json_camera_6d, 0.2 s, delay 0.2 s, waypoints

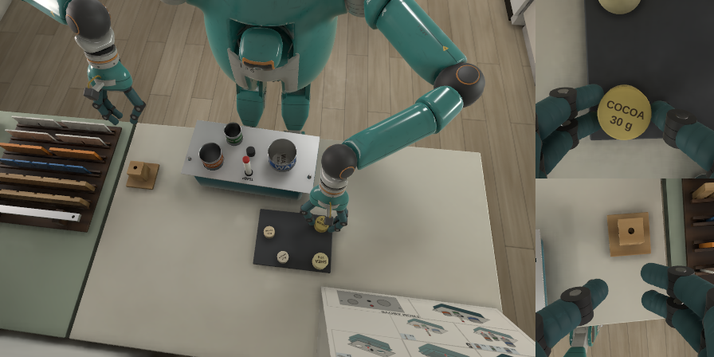R -344 -147 784, -6 63 77, -99 -15 5, 24, tips 0 -21 146, 12 20 147, -12 20 147. L 142 115 853, -2 64 77, -98 -16 11, 33, tips 0 27 145, 12 -24 147, -12 -24 147. Base. Camera 870, -4 -38 -92
{"right": {"position": [-0.344, -0.147, 0.784], "rotation": [-0.147, 0.759, -0.634, -0.987, -0.151, 0.048], "gripper": 0.024, "thumb": [0.000, -0.021, 0.146], "index": [0.012, 0.020, 0.147], "middle": [-0.012, 0.020, 0.147]}, "left": {"position": [0.142, 0.115, 0.853], "rotation": [-0.197, 0.749, -0.633, -0.980, -0.163, 0.112], "gripper": 0.033, "thumb": [0.000, 0.027, 0.145], "index": [0.012, -0.024, 0.147], "middle": [-0.012, -0.024, 0.147]}, "base": [0.000, 0.000, 0.000]}

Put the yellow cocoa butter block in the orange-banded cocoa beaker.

{"right": {"position": [-0.344, -0.147, 0.784], "rotation": [-0.143, 0.763, -0.631, -0.988, -0.149, 0.044], "gripper": 0.025, "thumb": [0.000, -0.022, 0.146], "index": [0.012, 0.020, 0.147], "middle": [-0.012, 0.021, 0.146]}, "left": {"position": [0.142, 0.115, 0.852], "rotation": [-0.197, 0.749, -0.633, -0.980, -0.163, 0.112], "gripper": 0.018, "thumb": [0.000, 0.024, 0.145], "index": [0.012, -0.021, 0.147], "middle": [-0.012, -0.022, 0.146]}, "base": [0.000, 0.000, 0.000]}
